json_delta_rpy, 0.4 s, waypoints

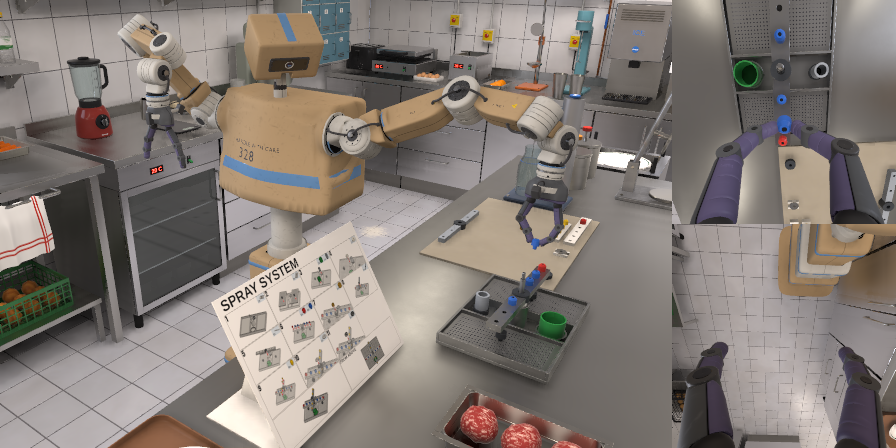R 288 -192 289, 0 0 -100, 0 100 0, 126, tips 0 -74 146, 0 74 147. L 18 767 204, 13 0 -99, -1 -100 0, 12, tips 0 15 145, 0 -13 146. Base. Camera 1303 1074 774, -76 -52 -40, -57 82 1

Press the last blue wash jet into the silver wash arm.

{"right": {"position": {"x": -0.7, "y": 0.0, "z": 0.2}}, "left": {"position": {"x": -0.7, "y": -0.1, "z": -0.1}, "grip": 0.00, "thumb": {"thumb_x": 0.0, "thumb_y": -19.1, "thumb_z": -9.5}, "index": {"index_x": 0.0, "index_y": 29.3, "index_z": -15.2}}, "base": {"forward": 74.3, "left": 0.0, "turn_left": 0.0}}
